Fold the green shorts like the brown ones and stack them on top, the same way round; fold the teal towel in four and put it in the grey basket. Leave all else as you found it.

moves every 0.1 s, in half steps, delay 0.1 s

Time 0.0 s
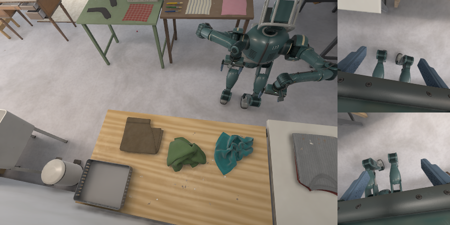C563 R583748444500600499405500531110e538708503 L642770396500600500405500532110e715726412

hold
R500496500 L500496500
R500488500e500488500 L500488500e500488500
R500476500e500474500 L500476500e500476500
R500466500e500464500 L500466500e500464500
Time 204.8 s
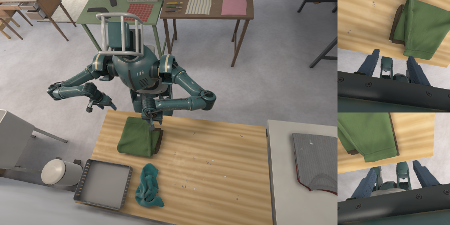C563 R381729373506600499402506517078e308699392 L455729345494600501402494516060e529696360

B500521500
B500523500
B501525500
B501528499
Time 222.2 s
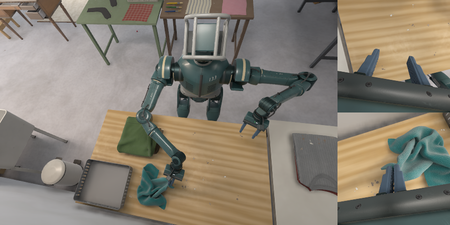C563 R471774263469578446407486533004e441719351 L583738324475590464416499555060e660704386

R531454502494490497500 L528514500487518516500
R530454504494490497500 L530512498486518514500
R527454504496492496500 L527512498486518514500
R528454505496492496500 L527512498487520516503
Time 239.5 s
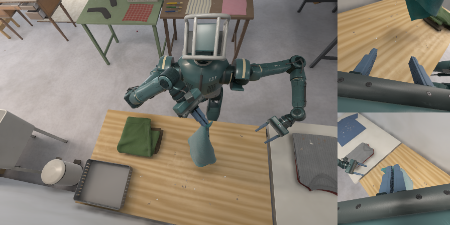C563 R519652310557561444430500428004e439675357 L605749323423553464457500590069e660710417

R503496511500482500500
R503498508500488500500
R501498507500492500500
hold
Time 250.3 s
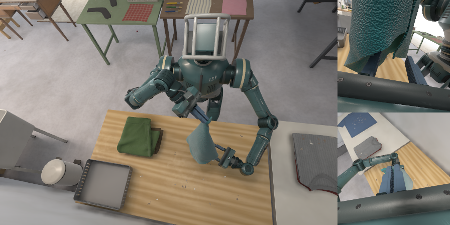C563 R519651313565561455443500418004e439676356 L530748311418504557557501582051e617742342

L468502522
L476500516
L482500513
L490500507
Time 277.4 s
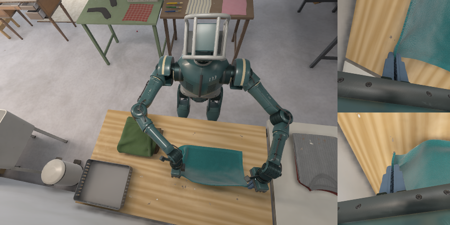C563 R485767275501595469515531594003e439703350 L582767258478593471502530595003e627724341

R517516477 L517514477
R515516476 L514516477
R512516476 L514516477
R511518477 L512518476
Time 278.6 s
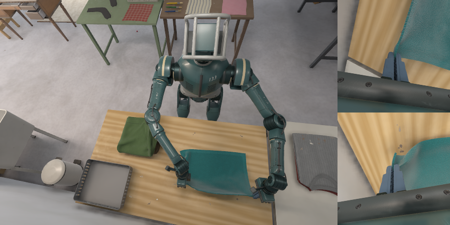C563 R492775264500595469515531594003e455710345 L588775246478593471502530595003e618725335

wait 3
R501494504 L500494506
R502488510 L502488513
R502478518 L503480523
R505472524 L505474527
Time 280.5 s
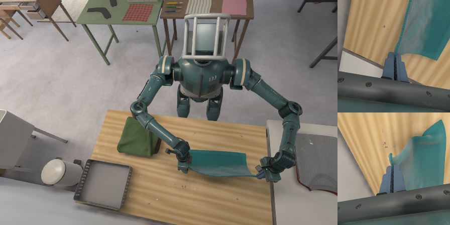C563 R495753285502597475514524596003e439696351 L592753271478595476503525597003e638718349

R505470538511500500500 L508470544508502500500
R506472537511500497500 L506470542508502500500
R506474537508500497500 L508474541507502499500
R506474537e492476509 L508476541506502500500
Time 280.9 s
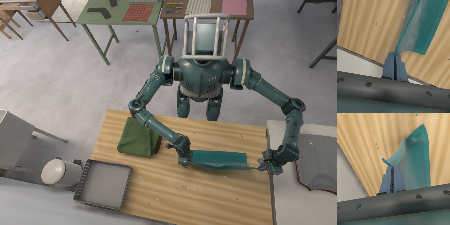C563 R497746294503599483514516598003e438692352 L594746280478596482504519598003e642716352

R505476538 L506476542
R505476538 L508476544
R506480534 L505480541
R506482531 L505484535
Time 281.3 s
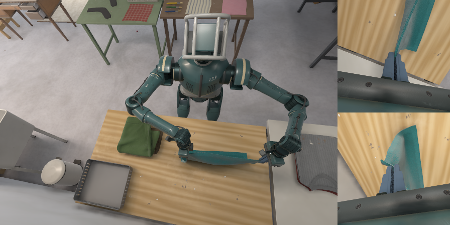C563 R498741301504599485514515598003e435688355 L595741288478596484505517598003e646714357

R506486525 L505488527
R503490517 L503490520
R502496510 L502496510
hold
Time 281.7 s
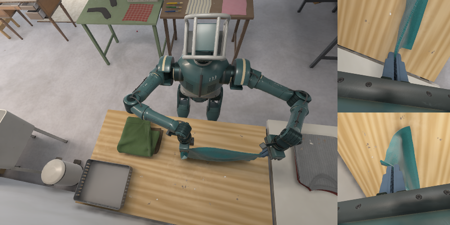C563 R499738307504599485514515598003e433686356 L596738296478596484505517598003e649712361

L500500500
hold
hold
R499504496501504499500 L500504497
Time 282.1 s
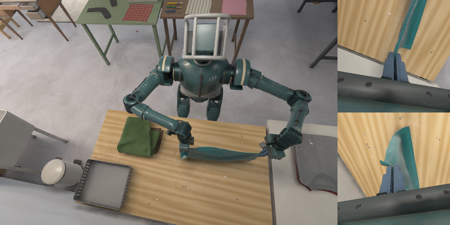C563 R499738308504599485514514598003e433686356 L596738296478596485505517598003e649712361

R498510490501508499500 L501510493
R498516484501512499500 L503516489501500499500
R498520482501516496500 L504520487500500497500
R498526479500520494500 L504524484500498497500
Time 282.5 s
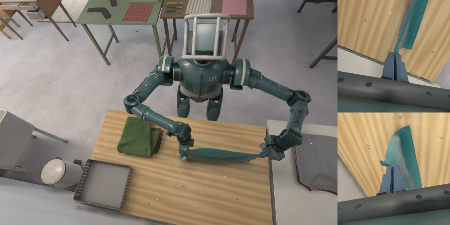C563 R499740306504599485520514597003e434687355 L597739295478596485505517598003e649713361

R497528475500522494500 L503526480500498497500
R497526475500522494500 L503528480
R498526473500522494500 L504528479499500499500e494500492
R498526473500520494500 L504526479500498497500
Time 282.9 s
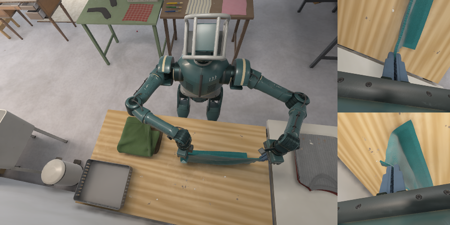C563 R498745301506599485535512593003e434691354 L597745291480597484504517599003e648714359

R497528475501518496500 L501524479500498497500
R497528475501512496500 L501526479
R498526473 L501528479
R500526475 L503526477
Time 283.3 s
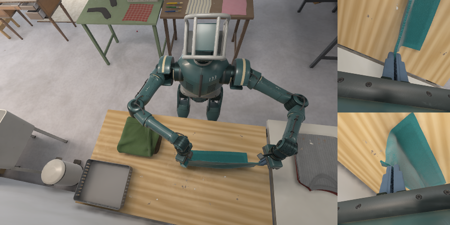C563 R498751295507599485547510588003e436694352 L598750286482597484504517598003e646715357

R500526475 L501526476
R498526473 L500526477
R498526473 L500526477
R500526475 L500526475
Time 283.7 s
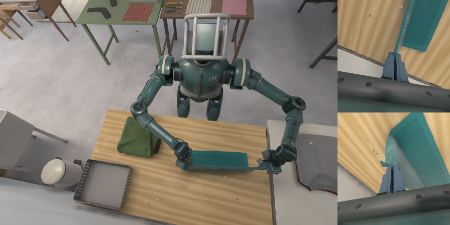C563 R497757289508599485548509587003e440698350 L598757281482597484504517599003e644718354

R500526475 L500526475
R500524475 L500524477
R500522477 L500520480
R500516483 L500516483
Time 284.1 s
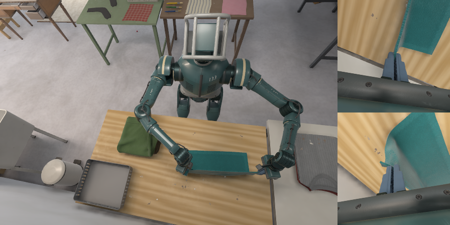C563 R497763283508599485548509587003e444702348 L598763275482597484504517599003e640720351

R500510489 L500510489
L499506496
hold
R500500500
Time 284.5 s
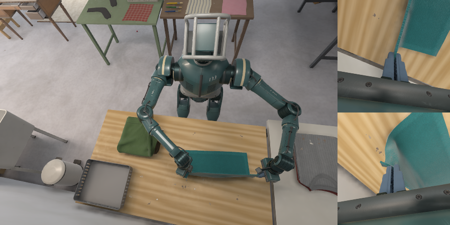C563 R497765280508599485548510587003e446704347 L597766273482597484504517598003e638721350

hold
hold
hold
hold
R501502507497500503500 L501500504497500500500
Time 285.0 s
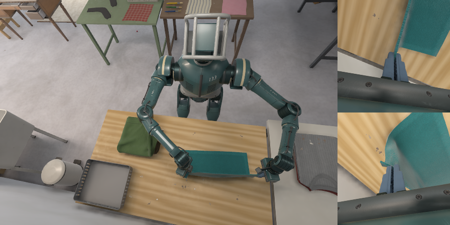C563 R497766280508599485548510587003e446704347 L597766273482597484504517598003e639721350

R502504513494498506500 L502504513494500500500
R500506520493498507500 L503508520493500499500
R500510525492498509500 L503510525490500499500
R502514530490496510500 L503512528487500499500
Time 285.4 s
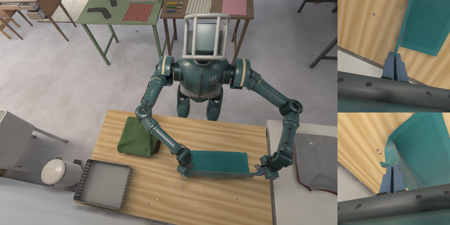C563 R497767284504598481546516587003e444703348 L598767276482596479504522598003e641721353

R502514533489496511500 L503514531487498499500
R503514534487496513500 L503516531487498499500
R505518532487496513500 L502518530487500499500
R503520531487496510500 L502520530486500500500
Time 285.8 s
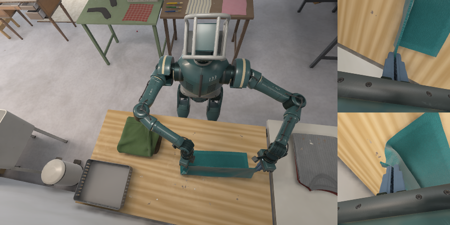C563 R498770291495596472541528587003e441701349 L599770282484594469503532595003e648721362

R502518530487496510500 L502520530486500500500
R502520530487496507500e494494503 L502520530489500500500
R502522530489494506500 L502522530489498500500
R500522528489494506500 L503524528489498500500
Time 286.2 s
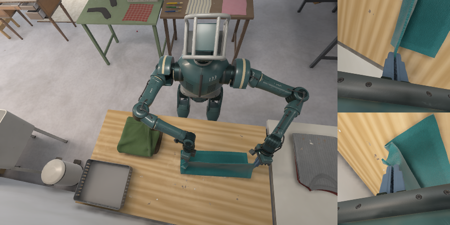C563 R499775297490592462536539585003e440700350 L599774289484590460502541591003e653718370

R502524530489494503500 L502524527489498500500
R502526527489494503500 L502524524490498502500
R503524525487496504500 L502524524490498502500
R502526527489496506500 L503526525489498500500
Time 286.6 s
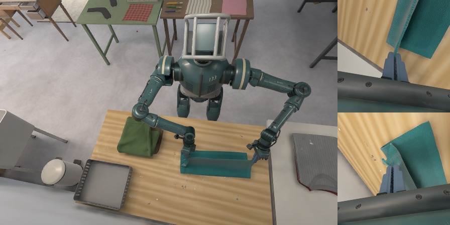C563 R499779302489588455532546583003e439702350 L599779294484587454501547588003e656716376

R502526527490494504500 L503528525489498500500
R500528525489494503500 L503528523489500500500
R502528524489494503500 L502528521489500500500
R503528523489494503500 L503530523489498500500
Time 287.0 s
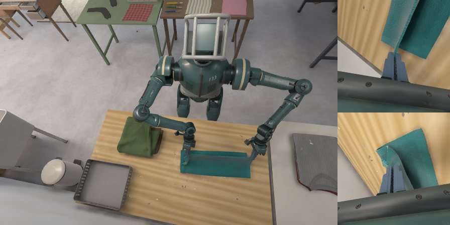C563 R499786309488583446527555579002e439706350 L600786300484582446500555583003e658714380

R500530523489496503500 L502530521490498502500
R500530523490496502500e507522499 L503528520490498502500
R500530520492494503500e511518497 L503530520489498500500
R502528518492494503500 L500528517489498500500
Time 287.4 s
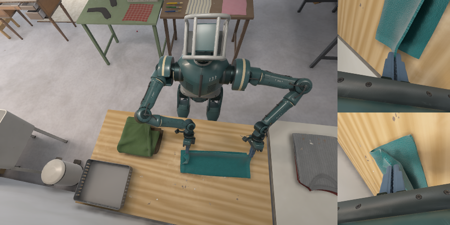C563 R500793314489578439522562575002e441711350 L600792305484578439498561579003e658713383

R502524516492496503500 L500524514490500502500
R500520511493498501500 L500520511493500501500
R500514508496498501500 L501514507
R500508506497498500500 L500508503497500500500
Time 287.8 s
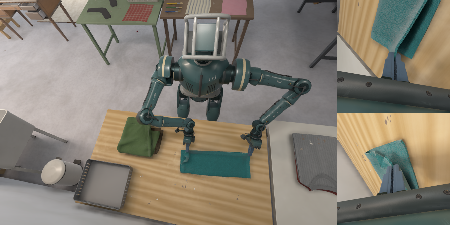C563 R500797316489575434519566572002e442716349 L601797308483574435497566575003e658715383

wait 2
L500498500
hold
R499502501 L501502501
R499510507 L501508504
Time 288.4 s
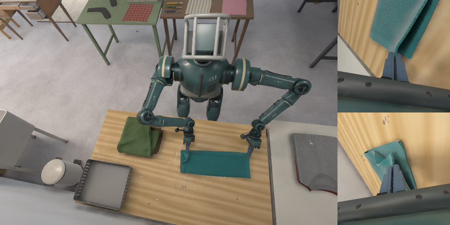C563 R500798317490574433519567572002e442717350 L601798308483573434497566575003e658715383

R499514510 L500514508
R499516513 L502518510500498500500
R499516513 L502518510
R499516513501500501500 L502516510
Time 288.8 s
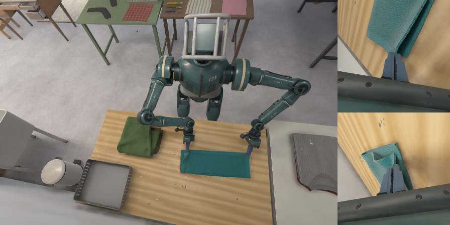C563 R500800318490574433519567572002e443719350 L601800310483573434497566575003e658716383

R499512510 L501512507500500497500
R500506506 L500506503
R500502503 L500502500500500500500
L500500500
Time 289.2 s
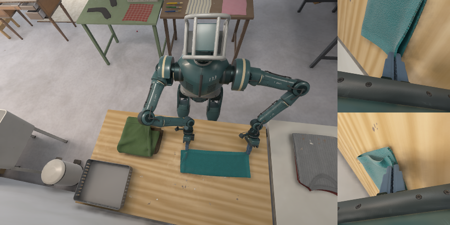C563 R499803321489574434518567572002e443721350 L601803312485574434497566575003e658717383

hold
R500500500500500500515 L500498500500500500515
hold
hold
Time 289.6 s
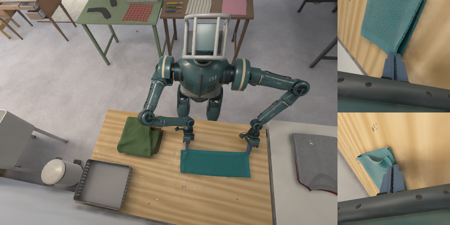C563 R499804321489574434518567572004e443721350 L601804312484574434497566575003e658717383

hold
hold
hold
R500498506 L500500506
R500496511 L502498513
